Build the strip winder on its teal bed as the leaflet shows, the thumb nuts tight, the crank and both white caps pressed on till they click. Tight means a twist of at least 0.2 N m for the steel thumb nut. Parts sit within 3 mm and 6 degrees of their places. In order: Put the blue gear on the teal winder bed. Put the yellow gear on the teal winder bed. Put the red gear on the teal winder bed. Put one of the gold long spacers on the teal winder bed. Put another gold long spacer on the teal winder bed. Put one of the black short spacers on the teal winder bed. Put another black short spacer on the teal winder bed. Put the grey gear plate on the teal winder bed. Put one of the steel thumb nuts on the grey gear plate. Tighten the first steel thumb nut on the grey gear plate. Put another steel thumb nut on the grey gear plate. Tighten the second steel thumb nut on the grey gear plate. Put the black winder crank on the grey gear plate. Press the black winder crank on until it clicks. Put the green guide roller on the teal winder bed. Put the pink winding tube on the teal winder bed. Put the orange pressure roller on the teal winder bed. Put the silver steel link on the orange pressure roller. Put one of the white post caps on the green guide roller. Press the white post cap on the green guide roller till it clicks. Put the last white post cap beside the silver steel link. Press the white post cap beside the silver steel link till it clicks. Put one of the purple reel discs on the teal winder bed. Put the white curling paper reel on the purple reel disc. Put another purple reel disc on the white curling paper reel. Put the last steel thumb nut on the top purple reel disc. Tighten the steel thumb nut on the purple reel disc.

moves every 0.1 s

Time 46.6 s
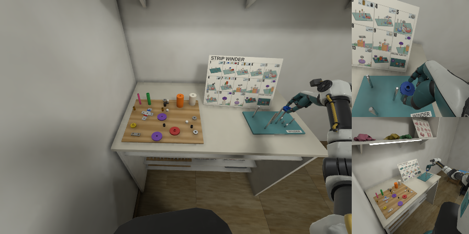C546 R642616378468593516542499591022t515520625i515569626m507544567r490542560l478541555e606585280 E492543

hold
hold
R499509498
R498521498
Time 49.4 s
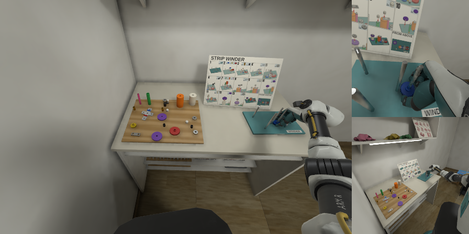C546 R642641378468593515542500591027t515518624i515575626m507543573r490541563l478540556e600591283 E492543

R498466498r500500502
R498458498
R498458498r500500502l501500501
R499458498
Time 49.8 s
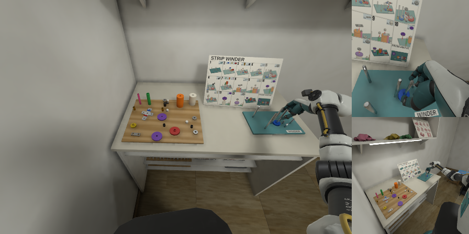C546 R642625378468594515542499591027t515518624i515575626m507543574r490541566l478540558e604589280 E492543

R497458498
R490458499500498500500l500499501
R480461500500495500500
R465472501500492499500
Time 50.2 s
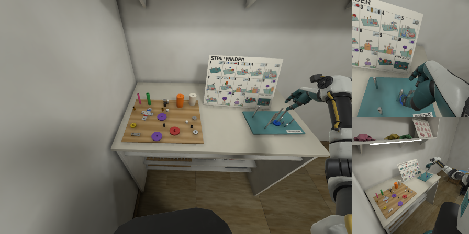C546 R637610379468594514538499592027t515518624i515575626m507543574r490541566l478539559e607585279 E492543

R452485502499489499500
R445496503499487499500
R443500503500487499500
R443501503500486499500
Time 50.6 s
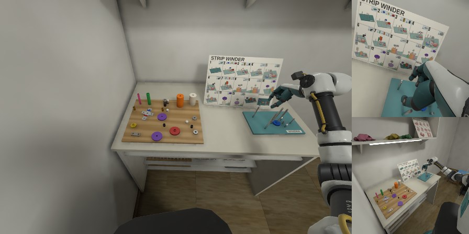C546 R615609380468594508521499598027t515518624i515575626m507543574r490541566l478539559e605589279 E492543

R443501502500486499500
R443501503500487499500
R443502503499487499500
R443501503500486499500
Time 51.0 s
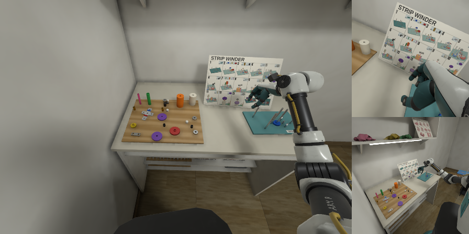C546 R592610381469595501502500600027t515518624i515575626m507543574r490541566l478539559e597597283 E492543

R444500503500487498500
R443501503500487498500
R443501503500487499500
R443501503500487499500
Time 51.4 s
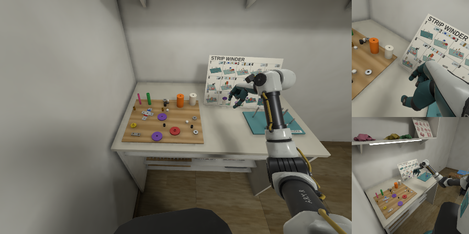C546 R568611383471596495483500599027t515518624i515575626m507543574r490541566l478539559e583603290 E492543

R443501503500487498500
R443501503501486498500
R444501503501487499500
R444501503501487499500
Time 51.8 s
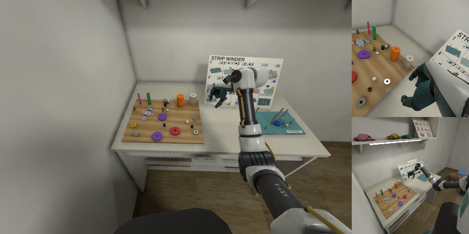C546 R545613384475596491465500594027t515518624i515575626m507543574r490541566l478539559e564607297 E492543

R444501502501487498500
R444501502501487498500
R444501502500487499500
R443501503501487499500
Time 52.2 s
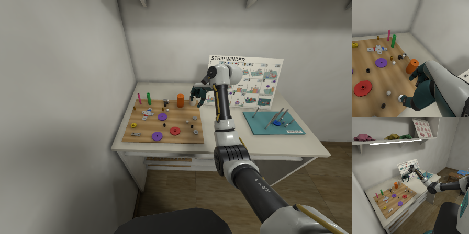C546 R522614386479597487447500585027t515518624i515575626m507543574r490541566l478539559e545605302 E492543

R443501503501487499500
R443501502501487498500
R444503502501487498500
R446508502502488499500
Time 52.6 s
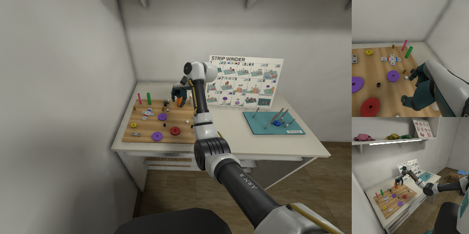C546 R499616387484598485432501574027t515518624i515575626m507543574r490541566l478539559e528599305 E492543

R450517502502489500500
R466532501501493500500
R485541500501497500500
R496531498501499500500
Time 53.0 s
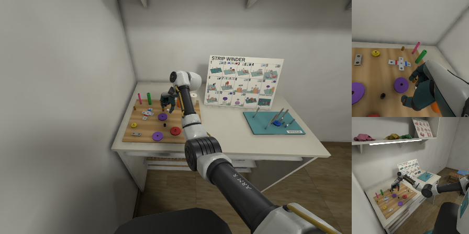C546 R488630388486598484426500567027t515518624i515575626m507543574r490541566l478539559e521598304 E492543

R500510499
R500499499
hold
hold
hold
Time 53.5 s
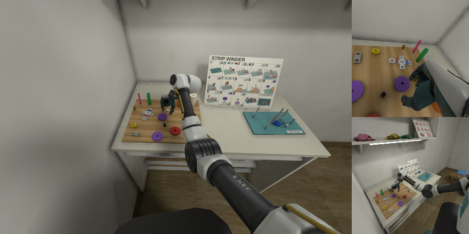C546 R488631388486598485426499567027t515518624i515575626m507543574r490541566l478539559e521599303 E492543

hold
R500499500
hold
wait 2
B500499504
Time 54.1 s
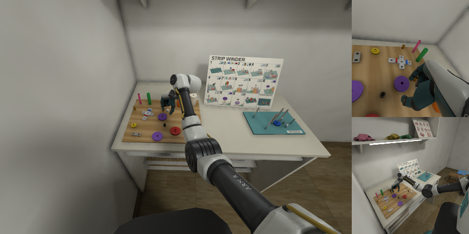C546 R488631388486598485426499567027t515518624i515575626m507543574r490541566l478539559e521599303 E492543

B499497516
B498495533
B497492549
B496490561
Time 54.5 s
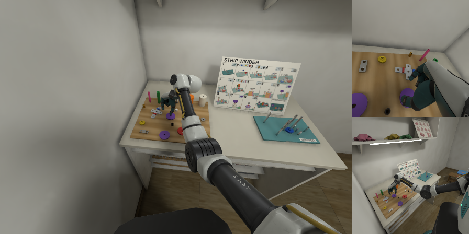C546 R488631388486598485426499567027t515518624i515575626m507543574r490541566l478539559e522599303 E492543

B496489568
B496489567
B496489562
B497491553
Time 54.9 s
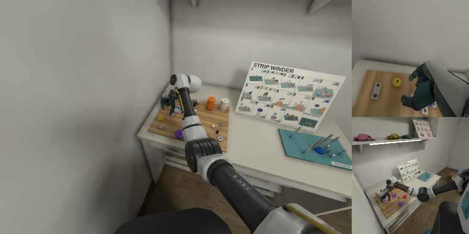C546 R488631388486598485426499567027t515518624i515575626m507543574r490541566l478539559e521599303 E492543

B498494538
B499497521
hold
hold
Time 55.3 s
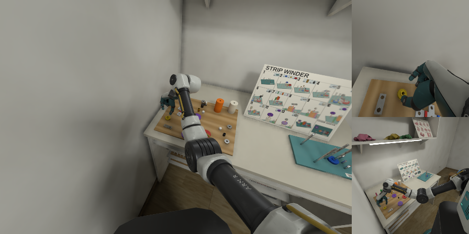C546 R488631388486598485426500567027t515518624i515575626m507543574r490541566l478539559e520598303 E492543

hold
R500500499t500502500i500499500
R502512499
R503525498t500501500
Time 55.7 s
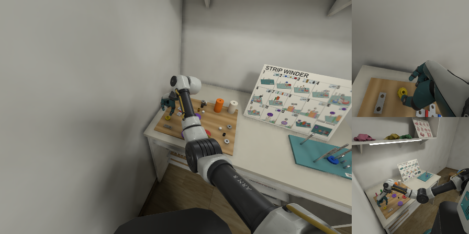C546 R488634388486598485426500567025t515519624i515575626m507543574r490541566l478539559e521599303 E492543

R502528498
R500522499500501500500
R500514499
R500510498
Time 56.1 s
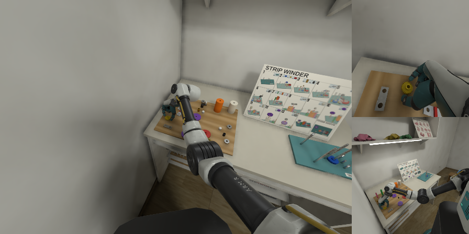C546 R489644388486598485426500567025t515519624i515575626m507543574r490541566l478539559e522601302 E492543

R499503499
R499500499
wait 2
Rt500501500i500500499
R500499499
hold
Rt499501500
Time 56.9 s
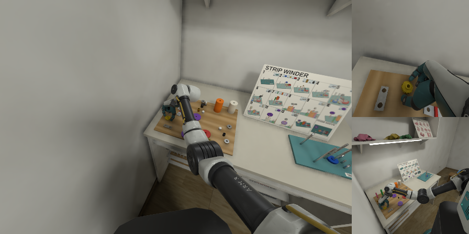C546 R489644388486598485426500568025t516519624i515574625m507543574r490541566l478539559e522601302 E492543

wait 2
Rt499505500i500496501
hold
Ri500496500
Rt499506500i500494500
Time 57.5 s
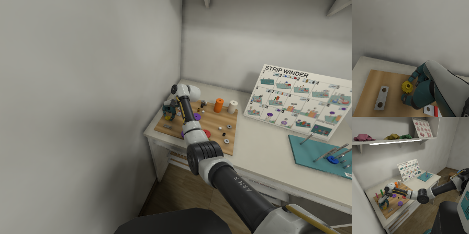C546 R489644388486598485426500568021t516521625i515571626m507543574r490541566l478539559e522601302 E492543

R498499499i500494500
Rt499506500i500495500
Rt499507499i500493499
Rt500508499i500498499
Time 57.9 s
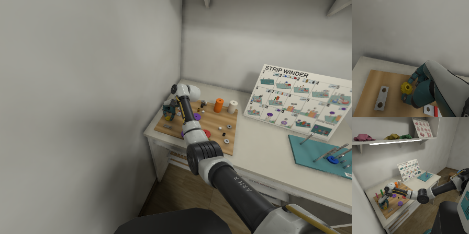C546 R489644388486598485426500568017t515522625i515565626m507543574r490541566l478539559e522601302 E492543

Ri501496499r500500499
Rt500512497i501492498m500500498r500500497l501500498
Rt500513497i501491498m500500497
Ri501491498m500500497r500500497l501501497
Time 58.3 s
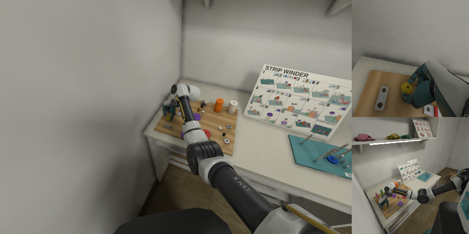C546 R489644388486598485426500568015t515524625i515565625m507543572r490541564l479539558e522601302 E492543

Rm500500497r500500497
Rm500500497r500500497l501500498
Rm500500497r500500497l500500498
R500490498
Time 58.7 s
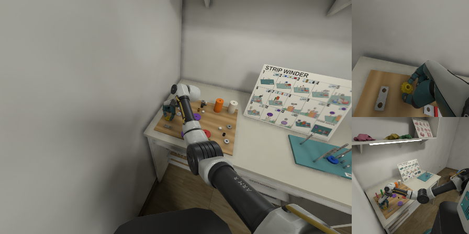C546 R489644388486598485426500568015t515524625i515565626m507544568r490541560l479540555e522601302 E492543

R503475498m500500497r500500497l500500498
R513466497t501509498i501492498m500500497l500501498
R530469494t502506499i501494499r500501498
R543477492i501495499m500501500r500502500l500501500
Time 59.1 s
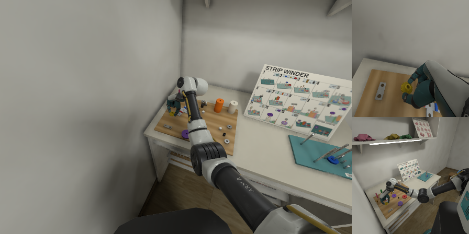C546 R498632387486598485426500568015t515525625i515565626m507544565r490541558l479541553e526602302 E492543

R549482492i501493498
R551484491t500508499i501492498
R552485490499501500500t500509498i501491497
R550485491t500510498m500500499r499500499l500500499
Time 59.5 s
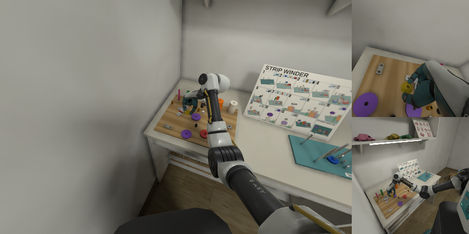C546 R519626383485598485427500568016t515524625i515565625m507544566r490542559l478541553e540606301 E492543

R551485491i501490497
R552485491t501509498i501492498m500500498r500501498
R552485490500500500500t501508498
R551485491500501500500t501506499i501495499m499500501r500500501
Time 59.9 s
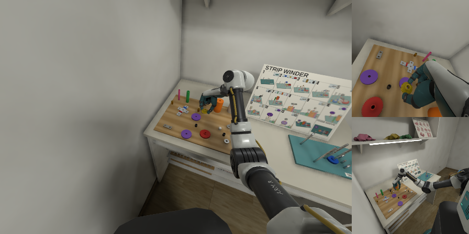C546 R541621380486598485427500569016t515524625i515565625m507544564r490543557l478541552e558606300 E492543

R551485491m499500502r500499502l501500501
R551485491m500500503l501499502
R551485490r500499502
R550485491500501500500
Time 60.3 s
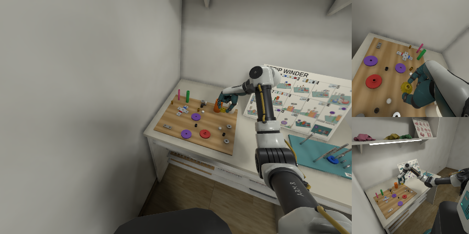C546 R562615376485598485428500569016t515524625i515565625m507544567r490541560l479540554e575601297 E492543

R551485491
R551484491
R551485490
R552485490500501500500
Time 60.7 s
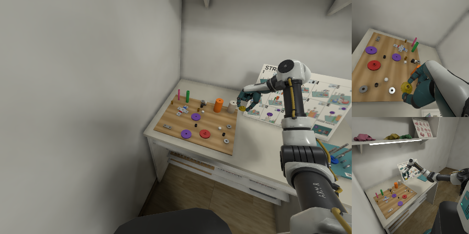C546 R584610373485598485428500570016t515524625i515565625m507544567r490541560l479540554e589593294 E492543

R552485490
R539487492
R518493495
R503497498500500499500
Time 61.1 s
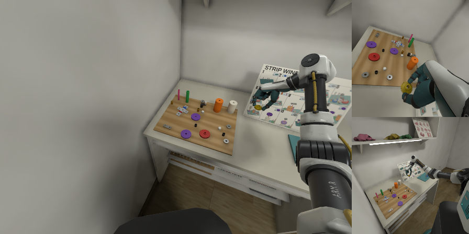C546 R597606371485598485429499570016t515524625i515565625m507544567r490541560l479540554e595585293 E492543

hold
hold
B501499497
B504495488
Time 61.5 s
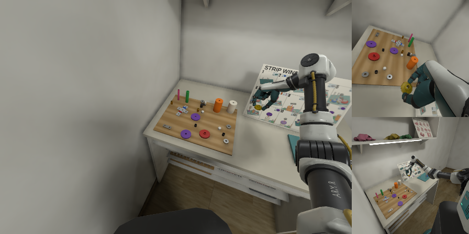C546 R597606371485598485429500570016t515524625i515565625m507544567r490541560l479540554e595585294 E492543

B507490473
B511485458
B514480446
B517476436
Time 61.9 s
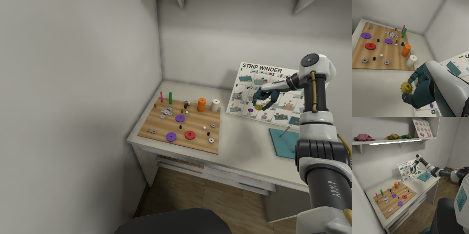C546 R598606371485598485429500570016t515524625i515565625m507544567r490541560l479540554e593585295 E492543

B518474430
B520472424
B520472423
B519473426
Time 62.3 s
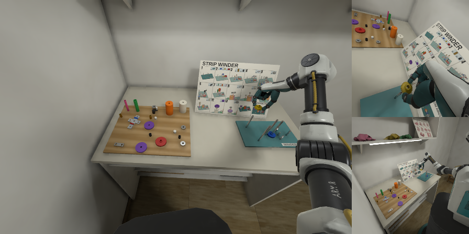C546 R597606371485598485429500570016t515524625i515565625m507544567r490541560l479540554e592585294 E492543

B517475433
B515478441
B512482451
B509487463
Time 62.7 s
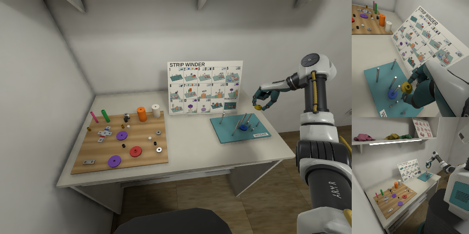C546 R597606371485598485429500570016t515524625i515565625m507544567r490541560l479540554e593585293 E492543

B506493479
hold
hold
Rt502506499i500494499m500499501l500500501
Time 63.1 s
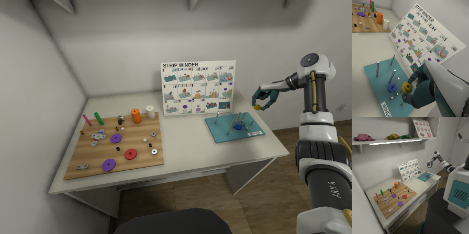C546 R597606371485598485429500570016t515524625i515565625m507544567r490541560l479540554e595586293 E492543

hold
hold
R500499499
hold
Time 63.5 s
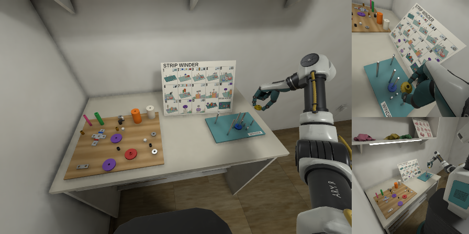C546 R597606371485598485429500570015t516524625i515565626m507543568r490541560l479540555e595585293 E492543

hold
R494506503500499500500
R490515507500498500500
R491526506
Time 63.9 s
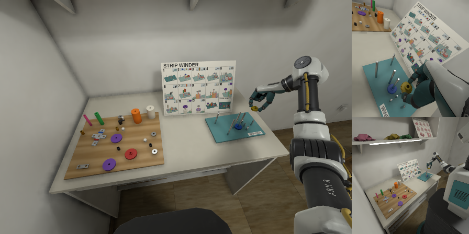C546 R595610373485598485428500569015t516524625i515565626m507543568r490541560l478540555e593586295 E492543

R496531501
R499534498t499506499
R500534498501500500500
R499535498
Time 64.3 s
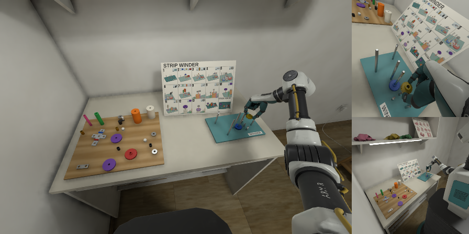C546 R595626373485598485428500569015t515524625i515565626m507543568r490541560l478540555e591591294 E492543

R499532498
R499519499
hold
hold
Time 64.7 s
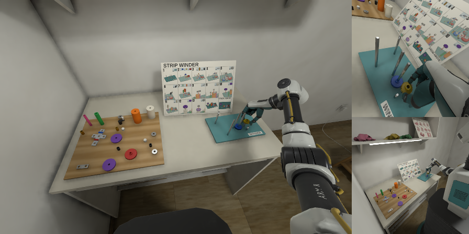C546 R595634373485598485428500569015t515524625i515565626m507543568r490541560l479540555e589593293 E492543

R499497498
R499499498
R499503498
R499508498
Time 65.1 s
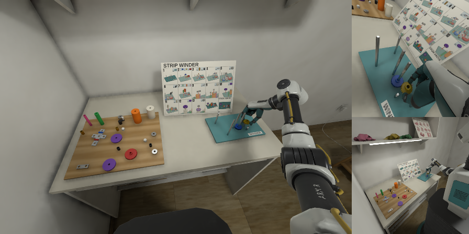C546 R595635373485598485428500569015t515524625i515565626m507543568r490541560l479540555e589594293 E492543

R499509499
R499507499
R499503499
R499500498
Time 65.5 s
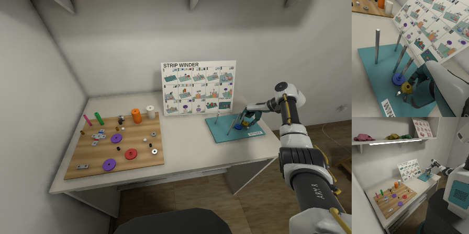C546 R595638373485598485428500569015t515524625i515565626m507543568r490541560l479540555e588594293 E492543

hold
hold
hold
hold
hold
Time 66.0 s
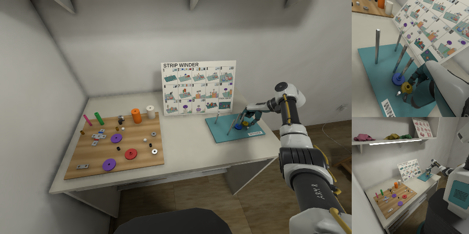C546 R595638373485598485428500569015t515524625i515565626m507543568r490541560l479540555e588594293 E492543

hold
hold
R499503498
R499509498
R498510498
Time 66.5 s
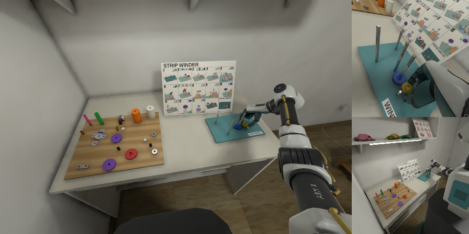C546 R595641373485598485428500569015t515525625i515566626m507543568r490541560l479540555e588595293 E492543

R498506498
hold
R499499498
hold
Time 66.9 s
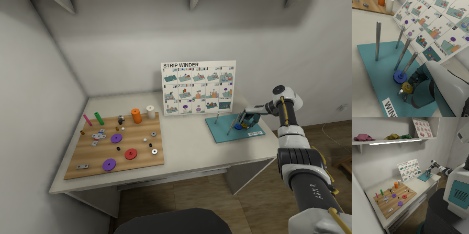C546 R595642373485598485428500569015t515525625i515566626m507543568r490541560l479540555e588595293 E492543

hold
Rt501504500i501495499
Rt500501500i500498500
Rt500499500i500501500
Rt500497500i500503500
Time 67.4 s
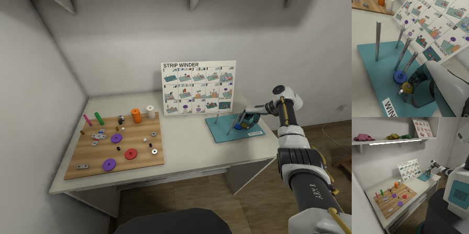C546 R595642373485598485428500569017t515524625i515566626m507543568r490541560l479540555e588595293 E492543

Rt500495500i500505500
hold
Rt500500499i500504500m500500502r500500502l500500502
Ri500501499m500500504r500499503l500499502
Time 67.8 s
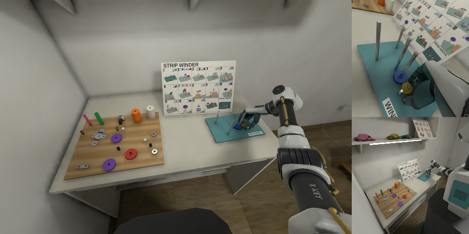C546 R595642373485598485428500569023t515520625i515571626m507543568r490541561l478540555e588595293 E492543

Rm499500505r500499504l501499503
Rt500501500r500499503
R499495499l500500502
R499482499m500500502r500500502
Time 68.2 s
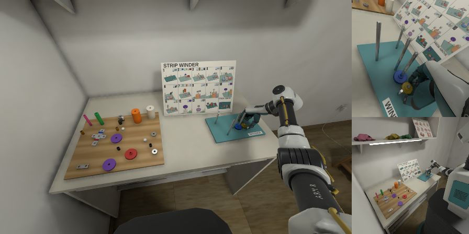C546 R595642373485598485428500569021t515522624i515572625m506543573r490540565l479539558e588595294 E492543

R499466498l500500501
R499458498
R499458498
R499458499
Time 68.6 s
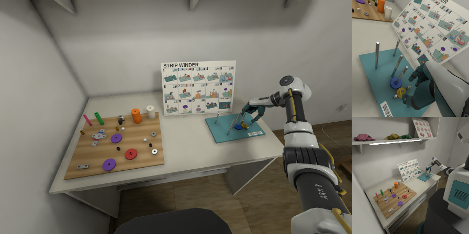C546 R595628373486598486428500569021t515522624i515572625m506543574r490540566l479539559e591592293 E492543

R497458499
R489459500500501500500
R478463501
R463474503500501500500
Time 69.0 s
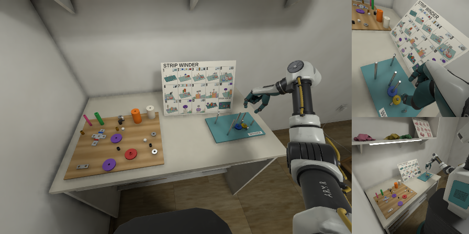C546 R591612374486598486428500570021t515522624i515572625m506543574r490540566l479539559e591589295 E492543

R452488505500502500500
R445498505499502500500
R444501506500502500500
R443503506500503500500
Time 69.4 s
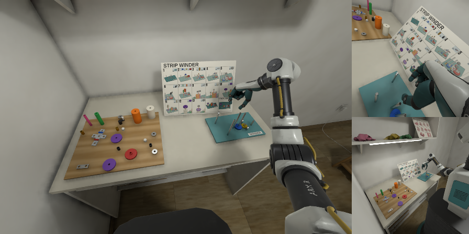C546 R569609377486598486430500572021t515522624i515572625m506543574r490540566l479539559e582596297 E492543

R444503506
R444503506500502500500
R443503506500502500500
R444503506500503500500
